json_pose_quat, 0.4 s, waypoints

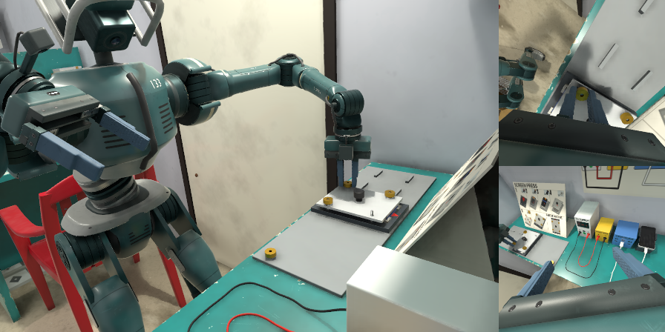R 395 -195 1112, 70 40 -59, 52 -85 4, 110. L 437 379 854, 0 0 -100, 94 33 0, 21. Base. Camera 810 -392 1234, -64 68 -35, 75 65 -10
{"right": {"position": [0.395, -0.195, 1.112], "rotation": [0.107, -0.856, -0.251, -0.439], "gripper": 0.110}, "left": {"position": [0.437, 0.379, 0.854], "rotation": [0.001, 0.579, 0.815, 0.001], "gripper": 0.021}, "base": [0.000, 0.000, 0.000]}

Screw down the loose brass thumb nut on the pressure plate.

{"left": {"rotation": [0.001, 0.880, 0.475, 0.000], "gripper": 0.013}}
